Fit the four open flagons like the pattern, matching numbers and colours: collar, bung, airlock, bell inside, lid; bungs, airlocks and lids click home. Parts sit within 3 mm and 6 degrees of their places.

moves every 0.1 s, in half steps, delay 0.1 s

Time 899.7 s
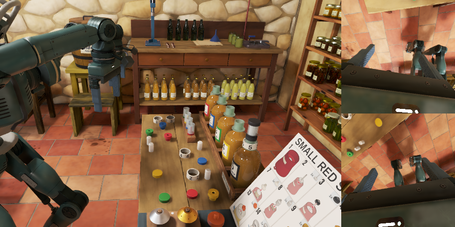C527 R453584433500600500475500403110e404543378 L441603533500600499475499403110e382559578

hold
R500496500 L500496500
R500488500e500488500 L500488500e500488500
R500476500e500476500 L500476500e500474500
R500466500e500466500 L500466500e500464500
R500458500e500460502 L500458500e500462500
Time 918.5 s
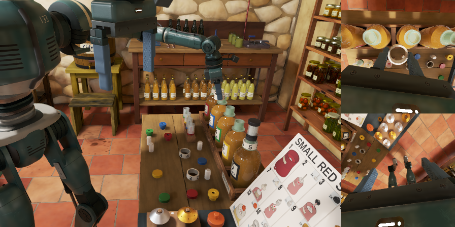C527 R482540363500600500450500413110e412503343 L558605496525597496485500401046e479550532

L533500464500504498500
L516500484
hold
hold
hold
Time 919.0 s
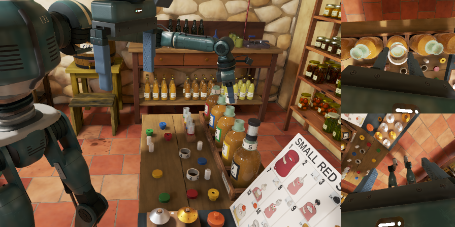C527 R482540363500600500450500413110e412503343 L564604490525597495482500402046e483552526

hold
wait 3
L498510500
L496520498
L498524498
L500526500
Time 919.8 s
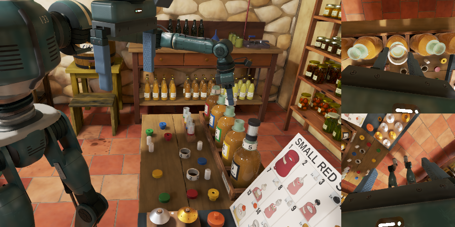C527 R482540363500600500450500413110e412503343 L564608489525597495482500402046e483553527

L500528500
L500528500
L500528500
L500528500
L500524500
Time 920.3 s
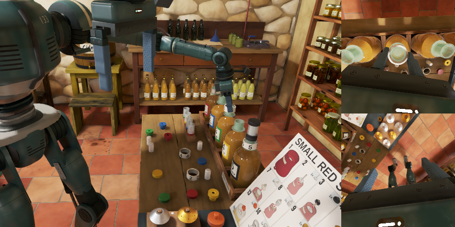C527 R482540363500600500450500413110e412503343 L564615489525597495482500402046e483556526

L500518500
L500508500
L500502500
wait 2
L500502500500502500512
hold
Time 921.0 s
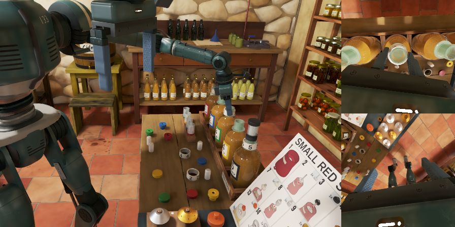C527 R482540363500600500450500413110e412503343 L564618489525597495482500402046e482556525

hold
hold
L500486500
L500464500
L482450498
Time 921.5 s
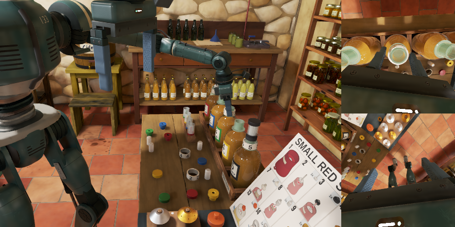C527 R482540363500600500450500413110e412503343 L564616489525597495481500402058e482555526

L450452494500498500503
L427476489
L417512483
L418542479
L426560478
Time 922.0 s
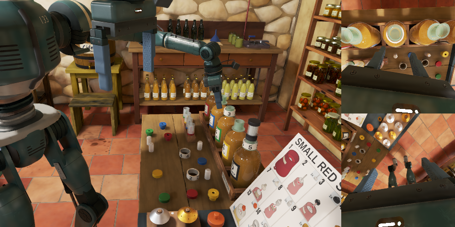C527 R482540363500600500450500413110e412503343 L547611486526596496482500402061e475551538

L434570479
L440576480e493506505
L444580481
L448582481
L450584481
